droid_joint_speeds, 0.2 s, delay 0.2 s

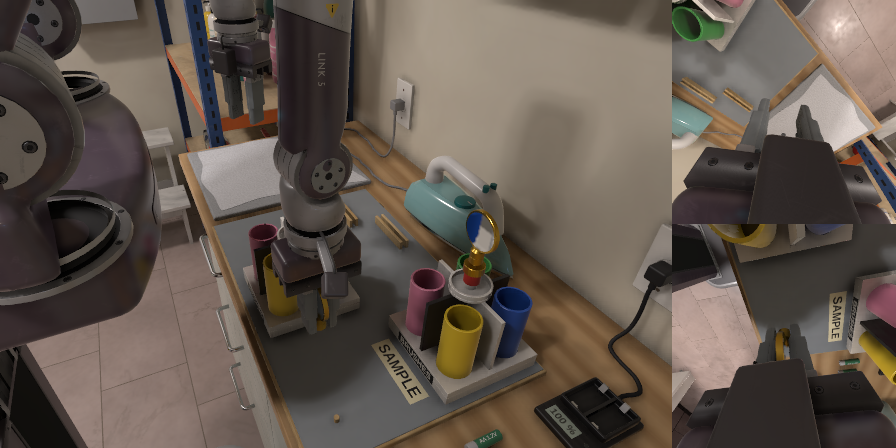R joints -8 22 48 112 3 -3 -86, 301 -157 1001, 0 0 -100, 100 1 0, 17. L joints 7 5 30 122 0 23 -154, 328 223 1136, -1 0 -100, -54 84 0, 36. Torso joints 906. Base. Camera 152 -543 1439, 34 74 -58, 91 -42 -1

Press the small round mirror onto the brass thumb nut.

[-0.60, -0.39, -0.12, -0.13, -0.19, 0.63, 0.77, 1.00, 0.00, -0.01, -0.04, 0.03, 0.00, 0.02, 0.00, 0.61, -0.009, 0.000, 0.000, 0.00]
